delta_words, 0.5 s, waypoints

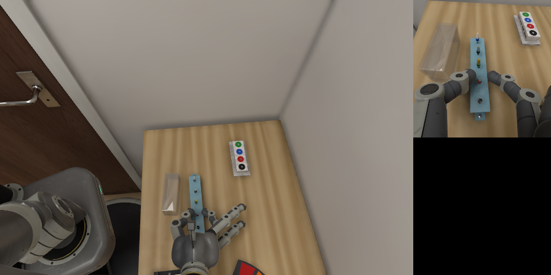R -21 705 152, 1 60 80, 100 -3 1, 18, tips 0 -22 176, 30 122 159, 0 19 178, -30 122 159. Camera 763, 0 87 50, 100 0 0

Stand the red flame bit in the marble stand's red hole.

R left 1 down 11 near 1 tipaway 0 open 1t500500500i500504496m500500500r500504496
